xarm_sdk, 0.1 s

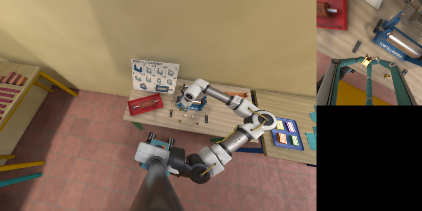R 435 -101 152, -1 0 -100, 15 -99 0, 13, tips 0 -24 199, 3 5 199, -7 4 198. Base. Camera 83 9 1018, 34 11 -93, 28 -96 0
arm.set_servo_cartesian([434.7, -101.4, 152.5, -179.9, 0.5, 8.5])
arm.set_gripper_position(63)
arm.move_thumb(0.0, -24.3, 199.0)
arm.move_index(3.1, 5.0, 199.0)
arm.move_middle(-7.2, 4.5, 197.9)
base.move(0.0, 0.0, 0.0)

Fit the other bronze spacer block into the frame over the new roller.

arm.set_servo_cartesian([463.6, -99.3, 214.4, -179.4, 1.1, 10.0])
arm.set_gripper_position(0)
arm.move_thumb(0.0, -15.7, 197.0)
arm.move_index(-3.0, -3.8, 195.6)
arm.move_middle(-2.2, 1.4, 195.7)
base.move(0.1, -0.1, 0.0)
